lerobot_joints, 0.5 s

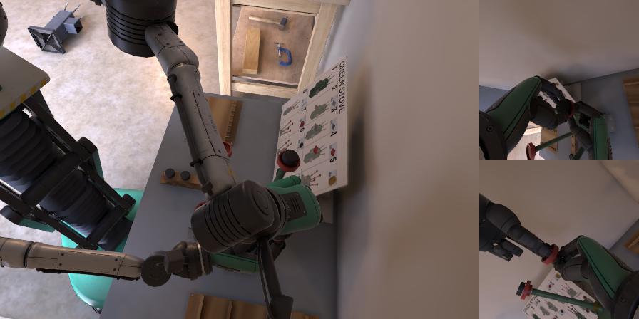R joints 34 -6 -35 47 123 -18 -10, 602 161 346, 12 99 5, 97 -11 -20, 0, tips 17 49 121, 25 54 126, 5 45 120, -10 43 56, -22 42 51. L joints 79 7 -78 46 40 -100 84, 614 142 397, -19 8 -98, -59 -80 5, 24, tips 16 -27 124, 24 -65 125, 6 -68 126, -10 -40 65, -21 -39 59. Torso joints 450. Base. Camera 633 -29 883, -26 42 -87, 84 55 2
{"right_j1.pos": 34.5, "right_j2.pos": -6.1, "right_j3.pos": -34.7, "right_j4.pos": 47.1, "right_j5.pos": 123.4, "right_j6.pos": -17.9, "right_j7.pos": -10.1, "right_grip.pos": 0, "right_thumb_x.pos": 16.9, "right_thumb_y.pos": 49.3, "right_thumb_z.pos": 121.1, "right_index_x.pos": 24.7, "right_index_y.pos": 54.3, "right_index_z.pos": 125.7, "right_middle_x.pos": 5.4, "right_middle_y.pos": 44.7, "right_middle_z.pos": 120.0, "right_ring_x.pos": -10.0, "right_ring_y.pos": 43.0, "right_ring_z.pos": 55.9, "right_little_x.pos": -21.9, "right_little_y.pos": 41.9, "right_little_z.pos": 50.6, "left_j1.pos": 79.0, "left_j2.pos": 6.8, "left_j3.pos": -77.9, "left_j4.pos": 45.8, "left_j5.pos": 40.1, "left_j6.pos": -100.0, "left_j7.pos": 84.3, "left_grip.pos": 26, "left_thumb_x.pos": 16.3, "left_thumb_y.pos": -27.0, "left_thumb_z.pos": 124.3, "left_index_x.pos": 23.7, "left_index_y.pos": -65.2, "left_index_z.pos": 125.3, "left_middle_x.pos": 6.0, "left_middle_y.pos": -67.6, "left_middle_z.pos": 125.6, "left_ring_x.pos": -9.6, "left_ring_y.pos": -40.1, "left_ring_z.pos": 64.8, "left_little_x.pos": -21.1, "left_little_y.pos": -39.5, "left_little_z.pos": 58.7, "t1.pos": 449.9, "forward.pos": 0.0, "left.pos": 0.0, "turn_left.pos": 0.0}

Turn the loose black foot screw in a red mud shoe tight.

{"right_j1.pos": 33.5, "right_j2.pos": -4.1, "right_j3.pos": -34.9, "right_j4.pos": 49.3, "right_j5.pos": 123.4, "right_j6.pos": -17.7, "right_j7.pos": -8.9, "right_grip.pos": 0, "right_thumb_x.pos": 20.9, "right_thumb_y.pos": 80.4, "right_thumb_z.pos": 100.5, "right_index_x.pos": 18.1, "right_index_y.pos": 31.8, "right_index_z.pos": 114.6, "right_middle_x.pos": 4.6, "right_middle_y.pos": 36.1, "right_middle_z.pos": 114.5, "right_ring_x.pos": -10.2, "right_ring_y.pos": 43.2, "right_ring_z.pos": 55.8, "right_little_x.pos": -21.5, "right_little_y.pos": 41.9, "right_little_z.pos": 50.6, "left_j1.pos": 75.4, "left_j2.pos": 26.5, "left_j3.pos": -73.7, "left_j4.pos": 69.3, "left_j5.pos": 52.7, "left_j6.pos": -77.8, "left_j7.pos": 42.4, "left_grip.pos": 0, "left_thumb_x.pos": 19.4, "left_thumb_y.pos": -69.7, "left_thumb_z.pos": 103.4, "left_index_x.pos": 20.7, "left_index_y.pos": -43.4, "left_index_z.pos": 116.4, "left_middle_x.pos": 5.7, "left_middle_y.pos": -46.5, "left_middle_z.pos": 115.9, "left_ring_x.pos": -9.5, "left_ring_y.pos": -40.0, "left_ring_z.pos": 59.0, "left_little_x.pos": -20.7, "left_little_y.pos": -39.5, "left_little_z.pos": 54.1, "t1.pos": 449.5, "forward.pos": 0.0, "left.pos": 0.1, "turn_left.pos": 0.0}
